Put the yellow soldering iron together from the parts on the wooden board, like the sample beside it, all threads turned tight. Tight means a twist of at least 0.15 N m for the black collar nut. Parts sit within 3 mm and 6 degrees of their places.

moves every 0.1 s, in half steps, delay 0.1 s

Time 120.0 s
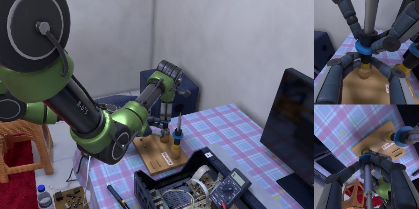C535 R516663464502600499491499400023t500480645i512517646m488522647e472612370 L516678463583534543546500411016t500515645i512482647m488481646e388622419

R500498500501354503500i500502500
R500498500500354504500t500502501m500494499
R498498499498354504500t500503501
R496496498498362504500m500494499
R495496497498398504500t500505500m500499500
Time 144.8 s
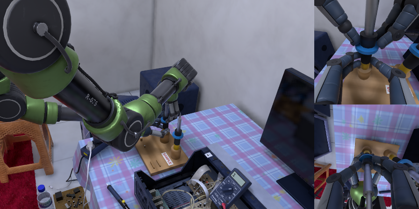C535 R517663464502600499560498420024t500481645i512521647m488521647e479607376 L516678463583535543546500411016t500515644i512482646m488481646e388622419

R496500498503608499500t500516493i500486495m500485494
R496500500504612500500
R497500501505606498500
R497500501504578497500
hold
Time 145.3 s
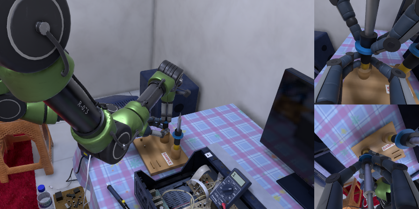C535 R516663464502600498497498400022t500481645i512520647m488521647e472612370 L516678463583535543546500411016t500515644i512482646m488481646e388622419

R497498501503518499500
hold
hold
hold
R498500499500498500500t500513495i500487496m500486496
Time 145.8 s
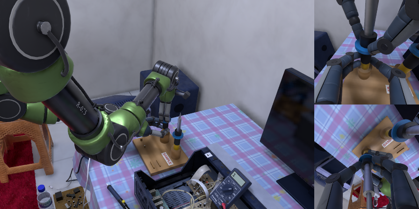C535 R516663464502600499477500403022t500481645i512521647m488521647e470613369 L516678463583535543546500411016t500515644i512482646m488481646e388622419

Rt500506498i500494498m500493498
R498500499500496500500t500497500i500501499m500500499
R498500499500490500500t500494501i500503500m500503500
R499500497500462500500t500493501i500503500m500504499
R499500497499430502500i500503500
R499500497499406502500t500498500i500501500m500501500
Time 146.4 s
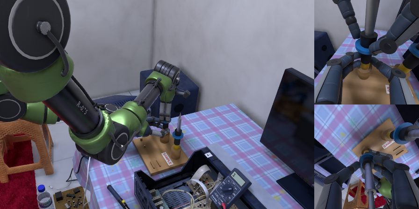C535 R516663464502600499489499401031t500476645i512523647m488524647e471613370 L516678463583535543546500411016t500515644i512482646m488481646e388622419

R498500499499394502500t500504500i500495500m500496500
R498498499499392502500t500505500m500491500
R498498499499396502500t500505500i500495500m500495500
R498498499501424503500t500505500i500499500m500499500
R498500499502460501500t500505500m500501500
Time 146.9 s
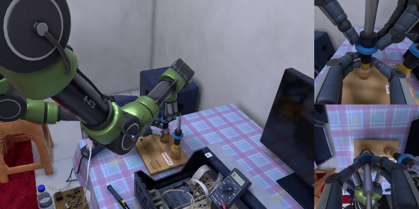C535 R516663464503600499557497418024t500479646i512520647m488521647e477608374 L516678463583535543546500411016t500515644i512482646m488481646e388622419

R498500499502516501500t500505498i500494498m500494498
R499500497500564500500t500509496i500490497m500489497
R497500496501596498500t500510495i500488496m500487496
R496500498503608499500t500511495
R496500498505612498500
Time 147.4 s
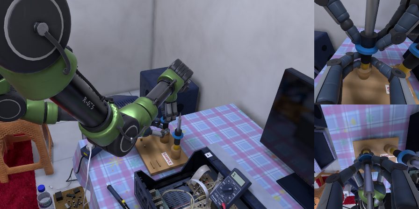C535 R517663464502600498542498409023t500481645i512520647m488521647e476609373 L516678463583535543546500411016t500515644i512482646m488481646e388622419

R497500501505606498500t500513495i500488496m500486496
R497500501505578498500t500515494i500486495m500485495
hold
hold
hold
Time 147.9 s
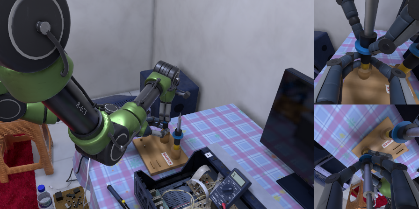C535 R516663464502600499479500402022t500481644i512520647m488521647e471613369 L516678463583535543546500411016t500515644i512482646m488481646e388622419

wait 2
R498500499500500500500t500514495i500487495m500486495
Rt500506498i500494498m500493497
R498500499500498500500t500497500i500501499m500500499
R498500499500492500500t500494501i500504500m500503500
R498500499500462500500t500493501i500504500m500504500
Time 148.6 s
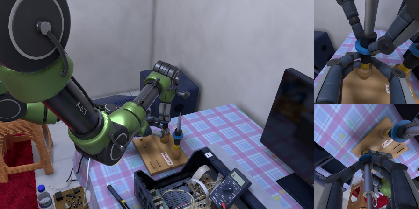C535 R516663464502600499478499402023t500481644i512520647m488521647e470613369 L516678463583535543546500411016t500515644i512482646m488481646e388622419

R499500497500430500500i500504500
R499500497499406502500t500498500i500502500m500501500
R498500499499394502500t500504500i500495500m500495500
R500498500499392502500t500506500i500495500
R498498499499396502500t500505500i500495500m500495500
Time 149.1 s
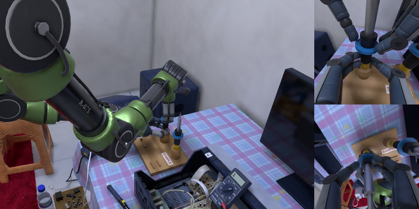C535 R516663464502600498523498403032t500475645i512524647m488523647e474611372 L516678463583535543546500411016t500515644i512482646m488481646e388622419

R498498499502424501500t500505500i500495500m500499500
R498498499502460501500t500505500i500499500
R498500499502516501500t500502499i500497499m500496499
R499500497500564500500t500508497i500492497m500490497
R499500497500596500500t500514494i500487495m500485495
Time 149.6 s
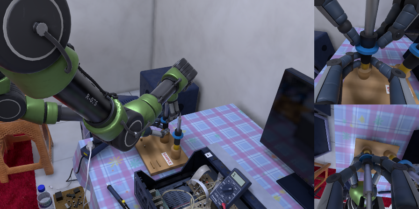C535 R516663464502600500563498422024t500481646i512520647m488522647e479607376 L516678463583535543546500411016t500515644i512482646m488481646e388622419

R496500498503608499500t500516493i500486495m500484494
R496500500504612497500
R497500501505606498500
R497500501505578498500
hold
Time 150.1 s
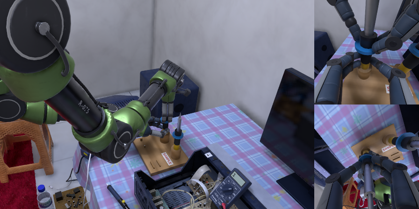C535 R516663464502600498504498400022t500481645i512520647m488521647e472612370 L516678463583535543546500411016t500515644i512482646m488481646e388622419

hold
hold
hold
hold
Rt500514495i500488496m500486495
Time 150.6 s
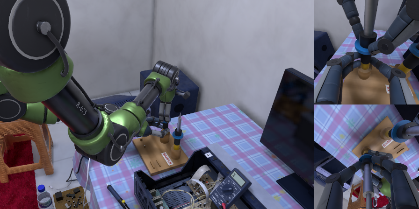C535 R516663464502600499478500402022t500481645i512520647m488521647e470613369 L516678463583535543546500411016t500515644i512482646m488481646e388622419

R498500499500498500500t500506497i500494497m500493497
Rt500497500i500501499m500500499
R498500499500492500500t500494501i500504500m500503500
R498500499500464500500t500493501i500504500m500503500
R499500497500430500500t500495501m500503500
R499500497497406501500t500498500
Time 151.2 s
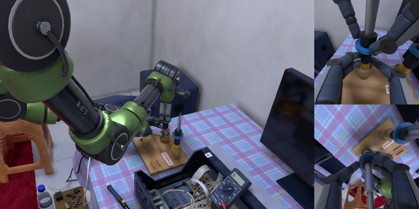C535 R516663464502600499488499401031t500475645i512524646m488523647e471613369 L516678463583535543546500411016t500515644i512482646m488481646e388622419

R498500499499394502500t500504500i500496500m500495500
R498498499499390502500t500505500
R498498499499394502500i500495500
R498498499501422503500t500505500i500495500m500499500
R498498499501462503500t500505500i500495500
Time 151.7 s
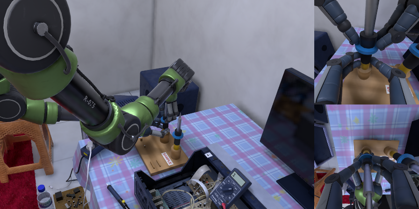C535 R516663464503600499551497414025t500478645i512521647m488521647e477608374 L516678463583535543546500411016t500515644i512482646m488481646e388622419

R498500499502518501500t500501500i500499500m500498499
R499500497500564500500t500506498i500495498m500493498
R497502496501594498500t500512495i500490496m500488496
R496500498503608499500t500517493i500486495m500484495
R496500498504612497500t500516493
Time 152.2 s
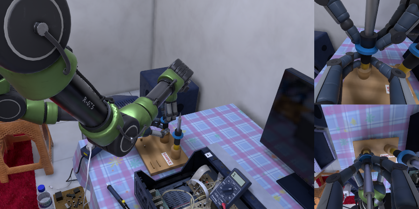C535 R517663464502600498535498406022t500481645i512520647m488521647e476609373 L516678463583535543546500411016t500515644i512482646m488481646e388622419

R497500501505608498500
R497500501504578497500
R497500501504544497500
hold
hold
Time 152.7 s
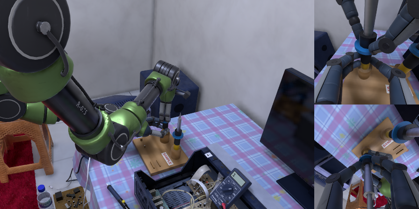C535 R516663464502600499479499402022t500481645i512520647m488521647e471613369 L516678463583535543546500411016t500515644i512482646m488481646e388622419

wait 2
Rt500514494i500488495m500486495
R498500499502498501500t500506497i500494497m500493497
Rt500497500i500502499m500500499
R498500499500492500500t500494501i500504500m500503500
R498500499500464500500t500493501i500505500
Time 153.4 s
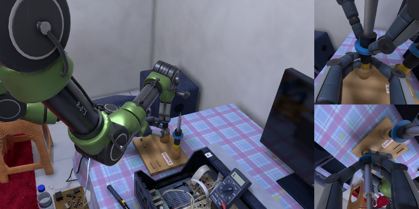C535 R516663464502600499479500402023t500480644i512520646m488521647e470613369 L516678463583535543546500411016t500515644i512482646m488481646e388622419

R499500497497430501500t500495501m500503500
R499500497497406501500t500499500i500501500
R498500499499394502500t500504500i500496500m500495500
R500500500499390502500t500505500i500491500
R498500499501394503500t500505500i500495500
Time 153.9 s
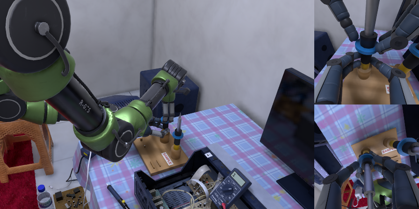C535 R516663464503600498523498403031t500475646i512524646m488523647e474611372 L516678463583535543546500411016t500515644i512482646m488481646e388622419

R498498499501424503500t500505500i500495500m500499500
R498498499502462501500t500505500i500501500
R498500499500518500500t500503499i500496499m500496499
R499500497500564500500t500509496i500491497m500490497
R496500498503594499500t500515493i500486495m500485495
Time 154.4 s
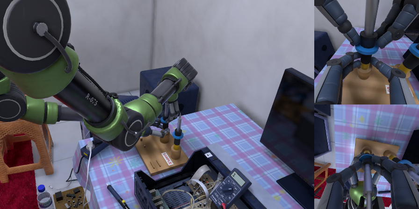C535 R516663464502600499563498422023t500481646i512520647m488521647e479607376 L516678463583535543546500411016t500515644i512482646m488481646e388622419

R496500498503608499500t500516493i500486495m500484494
R496500498504612497500
R498500499505608498500
R497500501505578498500
hold
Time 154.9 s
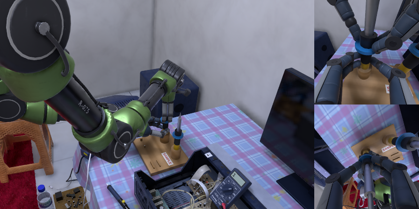C535 R517663464502600498504498400023t500481645i512520647m488521647e472612370 L516678463583535543546500411016t500515644i512482646m488481646e388622419

hold
hold
R498500499500502500500
hold
hold
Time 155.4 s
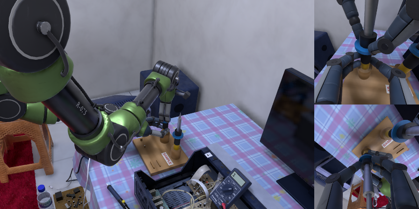C535 R516663464502600499478500402023t500481645i512520647m488521647e470613369 L516678463583535543546500411016t500515644i512482646m488481646e388622419

hold
Rt500514494i500487495m500486495
R498500499500498500500t500506497i500494497m500493497
R498498499t500498500i500501499m500501499
R498496499500494500500t500494501i500504500m500503500
R498494499501484498500t500494501i500505500m500504500
R499494497500466500500
R499496497500438500500i500502500
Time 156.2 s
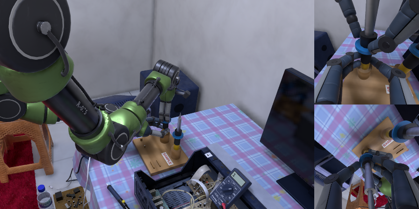C535 R516663464502600499480499402027t500477645i512522646m488522647e471613369 L516678463583535543546500411016t500515644i512482646m488481646e388622419

R499498497499414502500
R498500499499396502500i500499500
R498500499499396502500m500499500
R498498499499422502500
R498498499502456501500
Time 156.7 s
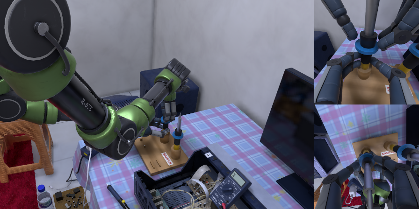C535 R516662464502600499537498407033t500474645i512524646m488525647e476610373 L516678463583535543546500411016t500515644i512482646m488481646e388622419

R498498499
hold
hold
hold
R497502496500484500500
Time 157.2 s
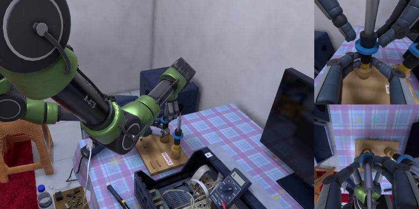C535 R516662464502600500554499416032t500474645i512524646m488524647e478608375 L516678463583535543546500411016t500515644i512482646m488481646e388622419

R497502494503468499500
R498500495503456499500
R497500496503452499500t500504500i500496500m500495500
R499498497500452500500t500510500i500490500
R497500496500454500500t500507500i500495500m500495500
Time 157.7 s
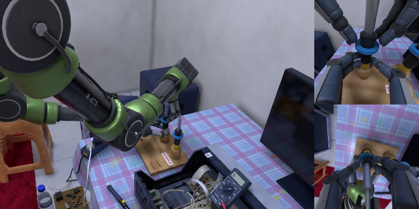C535 R516662464503600502572499431029t500476645i512522646m488522647e479607376 L516678463583535543546500411016t500515644i512482646m488481646e388622419

R497500496498466499500t500505500i500495500m500494500
R499500497498480499500t500501500i500499500m500499500
R499500497500490500500t500510496i500492497m500494497
R499500497500498500500t500517493i500488495m500489495
R499500497500518500500t500515494i500489496m500490496
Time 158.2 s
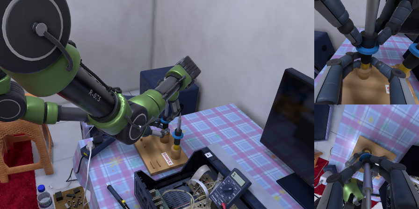C535 R516662464503600501584499446019t500481646i512517647m488518647e481604379 L516678463583535543546500411016t500515644i512482646m488481646e388622419

R498500499500540500500i500489496
R496498498502558501500t500515494i500488496m500489496
R497498496502566501500m500488496
R497498496504568502500t500517492i500487495m500487495
R498500499502564501500t500519491i500485494m500485494
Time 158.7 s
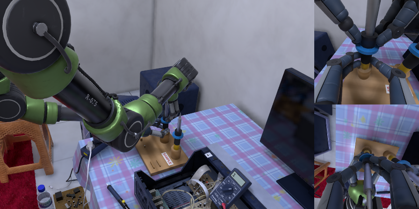C535 R516662464502600501563499423017t500483645i512516646m488517646e479607376 L516678463583535543546500411016t500515644i512482646m488481646e388622419

R498500499503546499500t500521491i500484494m500484494
R498498499503526499500
Rm500483494
hold
R496498498500502500500
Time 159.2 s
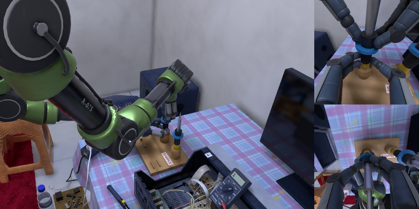C535 R516662464502600502542500409016t500483645i512516646m488518646e476610372 L516678463583535543546500411016t500515644i512482646m488481646e388622419

hold
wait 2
R499500497
R499500497500502500500
R499500497500512500500t500519492m500484494
R499500497500524500500
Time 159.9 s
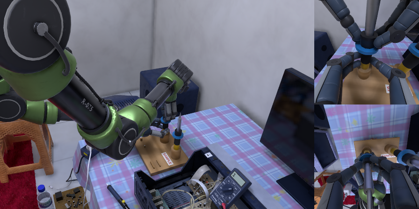C535 R516662464502600501542500409016t500483645i512516646m488518646e476610372 L516678463583535543546500411016t500515644i512482646m488481646e388622419

R497498496502534501500
R497498496502536501500 Lt500480491m500518493
R497500496503526499500
hold
hold
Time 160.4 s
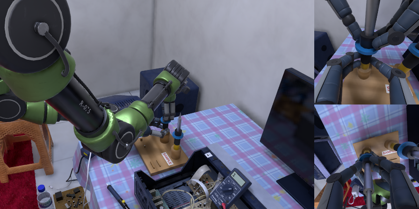C535 R516662464502600501524501403017t500483645i512515646m488518646e474611370 L516678463584535543545500411016t500515644i512482646m488481646e388622419

hold
Ri500486495
hold
R498500499500508500500
R498500499500520500500
R497500496500530500500
R497500496502536501500
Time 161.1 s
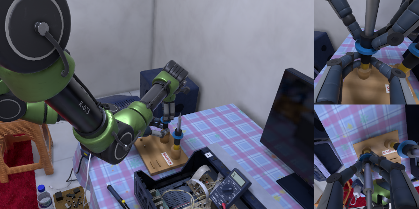C535 R516662464503600502521501402017t500483645i512515646m488518646e473612370 L516678463584535543545500411016t500515644i512482646m488481646e388622419

R497500496502532501500
hold
hold
hold
hold
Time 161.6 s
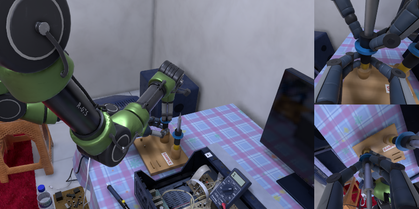C535 R516662464503600502502502400017t500483645i512515646m488518646e472613369 L516678463584535543545500411016t500514644i512482646m488481646e388622419

hold
Rt500509497i500493498m500492498
R499500497500500500500t500500499i500499500m500499500
Rt500499500i500502500m500501500
R496500498500498500500t500498500i500503500m500503500 Lt500486495i500518493m500514495
R496494498500496500500t500498500i500505500m500504500 Lt500495499i500506498m500505499
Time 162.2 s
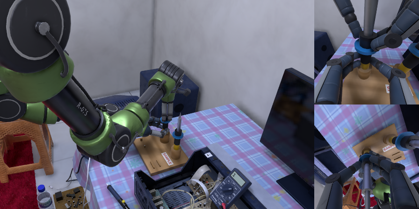C535 R516662464503600502502501400021t500480645i512516646m488519647e472613369 L516678463583535543546500411016t500514644i512482646m488481646e388622419

R496486498t500493500i500510500m500508500 Lt500501500i500499500m500499500
R497468496500496500500t500491500i500511500m500506500 Lt500501499i500498500m500497500
R497446496t500494500i500508500 Lt500502499i500497500m500496500
R497416496i500503500 L494498494t500503500i500496500m500496500
R496394495 L488496493t500515500i500489499m500489500
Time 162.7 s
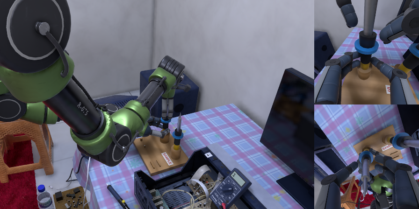C535 R516658464502600502505502400038t500472645i512527646m488526647e472613369 L516678463583535543546500411022t500517644i512479647m488478646e388622419

R491384491499498497500 L475490487t500514501i500491500m500492500
R486386484500498491500 L463484485
R477404467501494480500 L446474487498500504500
R469426452502492471500 L431464493496502507500
R460448438504490463500 L419452503493504512500
